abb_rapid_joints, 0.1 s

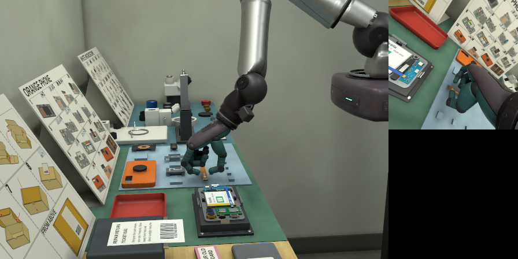R joints 17 59 39 116 46 -41 -55, 516 119 19, 1 0 -100, 100 1 1, 10, tips 17 29 106, 18 64 107, 6 43 74, -10 40 66, -21 39 60. Torso joints 719. Base. Camera 589 1148 406, -5 -97 -25, -100 6 -2
MoveAbsJ [16.7,58.8,38.6,116.0,45.7,-41.3,-54.9], vmax, fine, tool0;
g_MoveTo 9.7;
Set_thumb [17.1,29.1,106.0];
Set_index [17.8,64.3,107.3];
Set_middle [6.5,43.3,74.3];
Set_ring [-10.0,39.9,66.4];
Set_little [-20.8,38.9,59.6];
Set_torso [719.3];
Set_base [0.0,0.0,0.0];

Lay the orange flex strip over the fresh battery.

MoveAbsJ [15.4,60.1,38.5,115.1,45.9,-42.0,-54.5], vmax, fine, tool0;
g_MoveTo 9.8;
Set_thumb [17.2,28.7,106.0];
Set_index [17.4,64.3,107.3];
Set_middle [6.4,43.3,74.4];
Set_ring [-9.3,39.9,66.1];
Set_little [-21.1,39.1,59.3];
